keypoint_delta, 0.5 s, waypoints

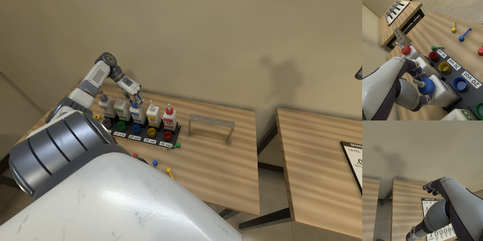R 417 201 321, 0 100 0, 69 0 72, 96, tips 15 -12 123, 21 106 124, 4 106 125, -13 107 122, -28 104 102. L -238 590 572, 2 100 -1, -91 3 40, 30, tips 15 -24 124, 24 -70 125, 6 -68 125, -10 -42 56, -22 -41 51. Base. Head 44 52. Camera 774, 0 79 61, 100 0 0

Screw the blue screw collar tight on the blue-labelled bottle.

R500500499 L502500498483500482514500525t500506500i500494500m500494500r500501500l501501501
